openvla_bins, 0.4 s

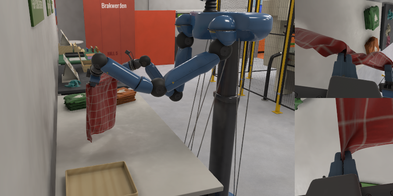R -225 -177 1803, -94 25 25, -16 31 -94, 6. L -293 -78 1495, -30 44 85, 5 -88 48, 2. Base. Camera 800, 0 -95 -31

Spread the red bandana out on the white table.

127 128 132 128 130 128 20 129 128 127 105 156 164 4 128 128 128
